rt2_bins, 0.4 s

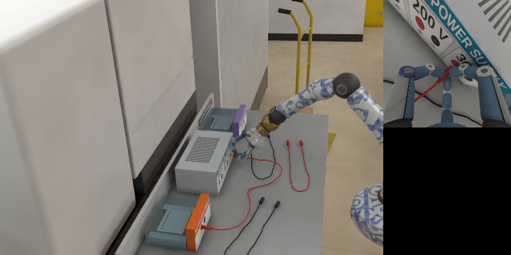R 706 -127 44, 66 22 -72, 36 -93 5, 11, tips 0 -14 132, 12 6 132, -11 6 132. Base. Camera 325 1571 1109, 28 -84 -47, -96 -28 -7

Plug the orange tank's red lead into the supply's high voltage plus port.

0 130 127 127 127 126 128 255 128 128 128 128 128 128 128 128 128 128 128 128
